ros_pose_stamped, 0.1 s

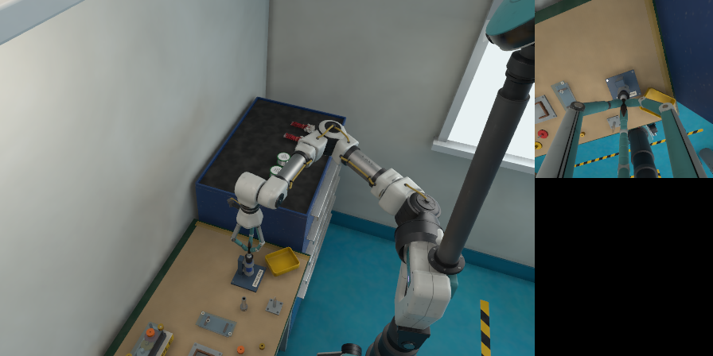R 550 -140 176, 0 0 -100, -84 -54 0, 6, tips 0 -10 199, 8 5 199, -9 5 199. Camera 357 721 1340, 12 -72 -69, -98 -20 4
pose: {position: {x: 0.5504, y: -0.1396, z: 0.1755}, orientation: {x: 0.877, y: -0.480, z: 0.000, w: 0.000}}
gripper: {position: 0.0064}
thumb: {thumb_x: 0.0000, thumb_y: -0.0096, thumb_z: 0.1987}
index: {index_x: 0.0077, index_y: 0.0045, index_z: 0.1992}
middle: {middle_x: -0.0089, middle_y: 0.0050, middle_z: 0.1989}

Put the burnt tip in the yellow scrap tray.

pose: {position: {x: 0.5499, y: -0.1395, z: 0.1784}, orientation: {x: 0.877, y: -0.480, z: 0.000, w: -0.001}}
gripper: {position: 0.0000}
thumb: {thumb_x: 0.0000, thumb_y: 0.0007, thumb_z: 0.1955}
index: {index_x: -0.0057, index_y: -0.0031, index_z: 0.1931}
middle: {middle_x: 0.0043, middle_y: -0.0024, middle_z: 0.1935}
